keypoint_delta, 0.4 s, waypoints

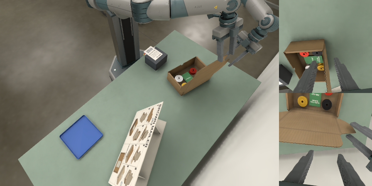R 398 674 559, 26 93 -26, 85 -9 53, 62. L 479 814 632, -45 88 -17, 52 11 -85, 44. Base. Camera 1000, -4 88 47, 100 5 0

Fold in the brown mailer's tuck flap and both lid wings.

R512503490501498497501498497 L501499499498501502499500503 B500500500
